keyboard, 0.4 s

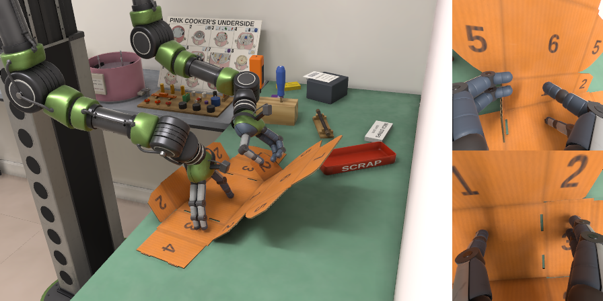R -62 677 942, 23 96 -17, -48 -4 -87, 126, tips 0 -76 145, 12 74 147, -12 72 147. L 82 601 1023, 44 65 -62, -68 -21 -70, 44, tips 0 31 129, 12 -30 131, -12 -30 130. Base. Camera 696, -2 48 88, 100 5 0

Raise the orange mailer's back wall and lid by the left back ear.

R> a1 w1 k3 l5 x9 middle 0 2 -1 L> a25 r4 w12 k4 e2 l4 x1
